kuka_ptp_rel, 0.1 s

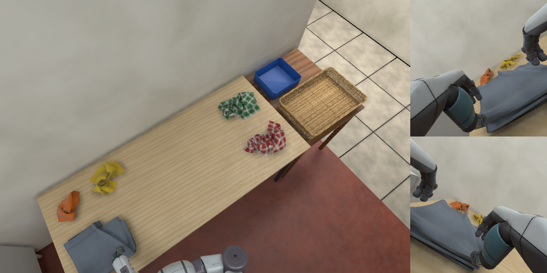R joints 81 49 -66 135 5 -84 74, 677 -107 100, 44 0 -90, 90 0 44, 38, tips 22 29 153, 30 87 154, 6 87 154. L joints 100 51 -87 134 8 -83 87, 681 107 101, 44 0 -90, -90 0 -44, 38, tips 21 -29 153, 30 -87 154, 6 -87 154. Torso joints 378. Base. Camera 411 -485 1500, 38 -22 -90, -57 -82 -4

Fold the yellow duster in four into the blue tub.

R: PTP_REL {A1 1.31, A2 -0.40, A3 0.85, A4 -0.51, A5 3.51, A6 -1.00, A7 -0.95}
R: GRIP(38.1)
L: PTP_REL {A1 1.07, A2 -0.03, A3 0.97, A4 -0.53, A5 3.62, A6 0.15, A7 -1.00}
L: GRIP(37.6)
